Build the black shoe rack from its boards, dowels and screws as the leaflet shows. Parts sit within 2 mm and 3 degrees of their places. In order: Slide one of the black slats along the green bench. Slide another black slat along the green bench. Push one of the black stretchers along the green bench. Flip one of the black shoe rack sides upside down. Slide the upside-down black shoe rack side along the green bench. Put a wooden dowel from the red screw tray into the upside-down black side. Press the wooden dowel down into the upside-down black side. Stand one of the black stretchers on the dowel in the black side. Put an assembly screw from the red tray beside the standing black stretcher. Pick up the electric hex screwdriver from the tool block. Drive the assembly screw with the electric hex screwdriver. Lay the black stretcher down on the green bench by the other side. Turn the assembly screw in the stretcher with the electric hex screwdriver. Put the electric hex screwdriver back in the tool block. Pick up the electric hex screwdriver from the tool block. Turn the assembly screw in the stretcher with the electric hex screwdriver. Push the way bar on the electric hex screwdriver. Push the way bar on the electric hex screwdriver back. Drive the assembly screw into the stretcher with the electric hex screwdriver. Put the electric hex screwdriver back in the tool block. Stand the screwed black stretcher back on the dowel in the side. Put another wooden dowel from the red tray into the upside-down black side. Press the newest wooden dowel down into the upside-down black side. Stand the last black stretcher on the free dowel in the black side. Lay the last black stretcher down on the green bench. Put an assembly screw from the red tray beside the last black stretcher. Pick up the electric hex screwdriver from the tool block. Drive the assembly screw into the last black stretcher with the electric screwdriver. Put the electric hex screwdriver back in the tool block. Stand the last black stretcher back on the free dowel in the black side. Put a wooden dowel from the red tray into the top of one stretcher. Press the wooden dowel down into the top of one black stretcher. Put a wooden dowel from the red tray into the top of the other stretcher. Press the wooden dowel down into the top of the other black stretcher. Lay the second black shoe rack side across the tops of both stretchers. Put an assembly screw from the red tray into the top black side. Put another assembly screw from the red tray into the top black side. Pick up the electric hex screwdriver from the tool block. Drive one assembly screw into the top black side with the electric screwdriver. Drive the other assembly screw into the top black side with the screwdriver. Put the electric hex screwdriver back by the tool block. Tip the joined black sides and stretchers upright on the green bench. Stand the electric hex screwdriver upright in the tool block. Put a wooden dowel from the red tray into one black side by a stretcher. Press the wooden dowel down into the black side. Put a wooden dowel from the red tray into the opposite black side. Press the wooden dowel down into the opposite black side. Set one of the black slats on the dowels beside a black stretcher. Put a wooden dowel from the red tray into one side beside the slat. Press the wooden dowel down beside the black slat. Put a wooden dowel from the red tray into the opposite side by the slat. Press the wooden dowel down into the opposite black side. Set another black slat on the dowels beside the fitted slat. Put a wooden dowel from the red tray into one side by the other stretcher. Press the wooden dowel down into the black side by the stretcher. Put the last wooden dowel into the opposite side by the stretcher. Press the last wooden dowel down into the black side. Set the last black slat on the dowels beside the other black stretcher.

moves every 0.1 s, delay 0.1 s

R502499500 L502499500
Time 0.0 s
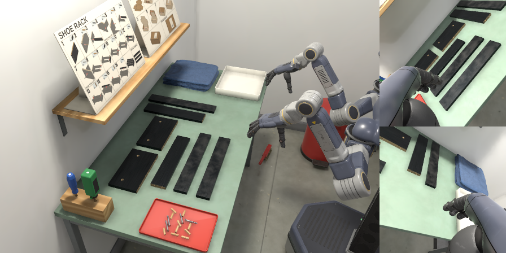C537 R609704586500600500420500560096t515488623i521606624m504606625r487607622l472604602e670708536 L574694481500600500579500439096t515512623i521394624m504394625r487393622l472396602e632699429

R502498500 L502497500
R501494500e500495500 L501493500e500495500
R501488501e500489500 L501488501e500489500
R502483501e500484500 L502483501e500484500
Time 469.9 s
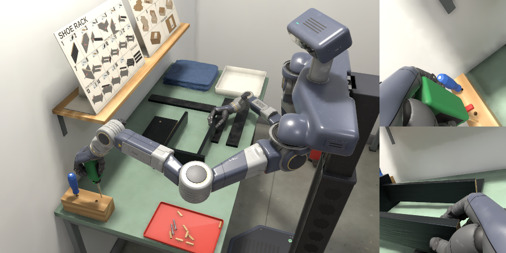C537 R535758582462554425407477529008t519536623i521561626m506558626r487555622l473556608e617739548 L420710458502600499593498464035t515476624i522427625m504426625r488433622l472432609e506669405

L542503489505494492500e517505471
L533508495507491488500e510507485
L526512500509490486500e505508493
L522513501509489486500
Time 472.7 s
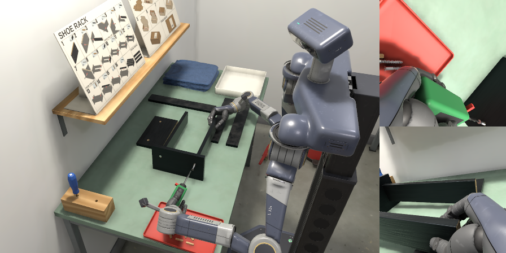C537 R535758582462554425407477529008t519536623i521561626m506558626r487555622l473556608e617739548 L492747459534507594529404496035t516476624i523426625m505426625r488433622l472432609e556716382

L505502500
hold
hold
hold
hold
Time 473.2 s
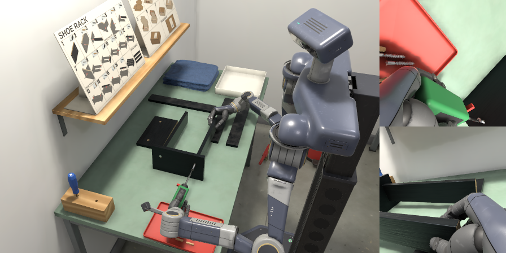C537 R535758582462554425407477529008t519536623i521561626m506558626r487555622l473556608e617739548 L494748459533504594526404495035t516476624i523426625m505426625r488433622l472432609e559718383

hold
hold
Rt500545472m499483491r502492497 L501499499
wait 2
Ri497472486m496482490
L501499500
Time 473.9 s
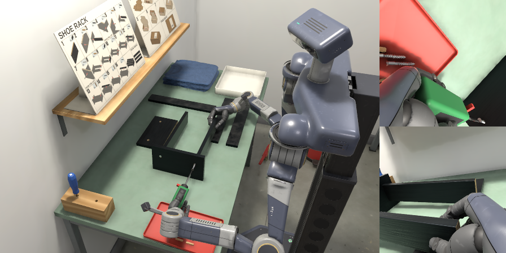C537 R535758582462554425407477529008t520535624i522560626m509558626r488554622l473556608e617739548 L494748459533504594526404495035t516476624i523426625m505426625r488433622l472432609e559718383

hold
R501502500i496472486m503487493r501492496
R501506500
R501508500
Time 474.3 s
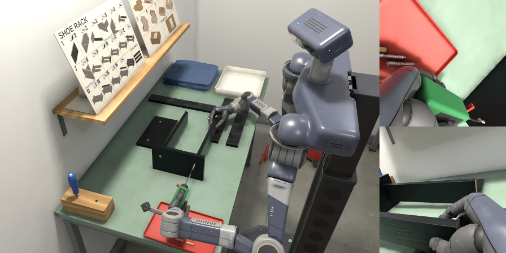C537 R535758582462554425407476529008t520536624i523561626m501557625r487554622l473556608e617739548 L494748459533504594526404495035t516476624i523426625m505426625r488433622l472432609e559718383

R501508500
R500509500
Rt502546470i496470485m501485492r501493497 Lt507454477i497533488m500520493
hold
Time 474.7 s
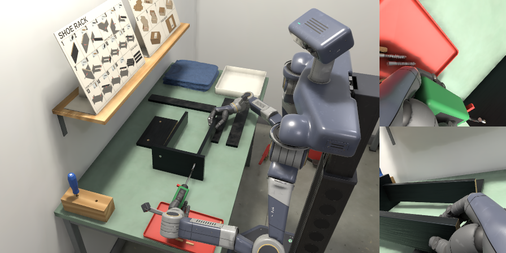C537 R535759582462554425408476529008t521536623i523561626m504558625r487554621l473556608e617739549 L494748459533504594526404495035t516476624i523426625m505426625r488433622l472432609e558718383

R500508499
hold
hold
L501500504
L502501506499500500500
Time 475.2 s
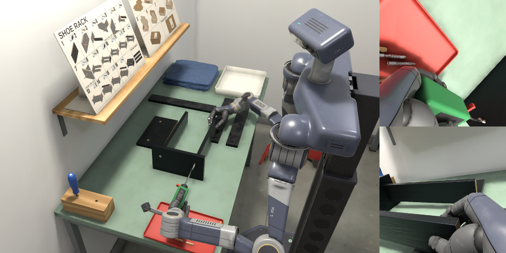C537 R535759582462554425408475529007t522537623i522561626m502557625r487554621l473556608e617739549 L494748459533504594526404495035t517476624i525427625m505426625r488433622l472432609e558718383

L502501507
L501500505499500501500
L501500503
hold
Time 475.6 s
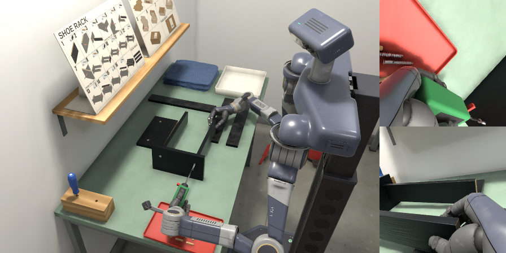C537 R535759582462554425408475529007t522537623i522561626m502557625r487554621l473556608e617739549 L494749461533505594526404496035t517476624i525427625m505426625r488433622l472432609e558718383

Lt507453477i495534487
hold
hold
Li489533486m499520493
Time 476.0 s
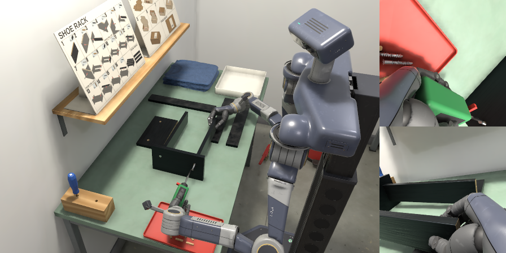C537 R535759582462554425408475529007t522537623i522562626m502557625r487554621l473556608e617739549 L494749461533506594527404496035t518477624i531429625m506425626r488433622l472432609e558718383

L500499502
L500499503
Li503530490m501517494
hold
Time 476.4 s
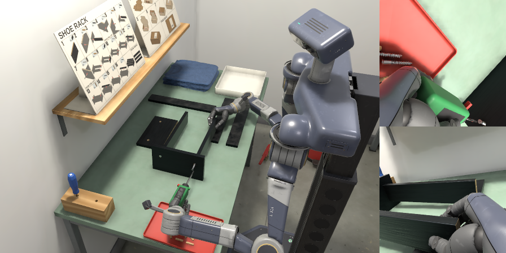C537 R535759582462554425408475529007t522537623i522561626m502557625r487554621l473556608e617739549 L494749461533506594527404496034t522476624i514427625m503429625r488433622l472432609e558718383

Lt500454477
Lt498454477i503531489
L500498501
L499496501500499500500
